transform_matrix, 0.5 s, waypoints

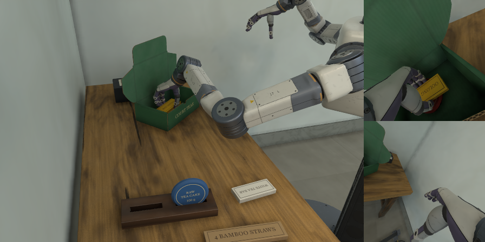R 492 -250 278, 17 0 -99, 99 -1 17, 96, tips 15 -12 123, 21 106 124, 4 106 125, -13 107 122, -28 104 102. L 690 211 43, 0 0 -100, -100 -2 0, 46, tips 16 -16 124, 21 -76 125, 4 -76 125, -12 -76 122, -28 -73 109. Base. Camera 42 1093 607, 47 -72 -51, -84 -55 0
right matrix: 0.006 0.986 0.169 0.492 1.000 -0.007 0.002 -0.250 0.003 0.169 -0.986 0.278; gripper: 0.096; thumb: 0.015 -0.012 0.123; index: 0.021 0.106 0.124; middle: 0.004 0.106 0.125; ring: -0.013 0.107 0.122; little: -0.028 0.104 0.102
left matrix: 0.017 -1.000 0.002 0.690 -1.000 -0.017 0.004 0.211 -0.004 -0.002 -1.000 0.043; gripper: 0.046; thumb: 0.016 -0.016 0.124; index: 0.021 -0.076 0.125; middle: 0.004 -0.076 0.125; ring: -0.012 -0.076 0.122; little: -0.028 -0.073 0.109
base: 0.000 0.000 0.000

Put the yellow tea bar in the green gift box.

right matrix: 0.004 0.985 0.172 0.492 1.000 -0.004 0.000 -0.250 0.001 0.172 -0.985 0.279
left matrix: 0.017 -1.000 -0.003 0.690 -1.000 -0.017 -0.001 0.211 0.001 0.003 -1.000 0.036; gripper: 0.059; thumb: 0.015 -0.007 0.124; index: 0.021 -0.084 0.125; middle: 0.004 -0.085 0.126; ring: -0.013 -0.084 0.122; little: -0.028 -0.083 0.109
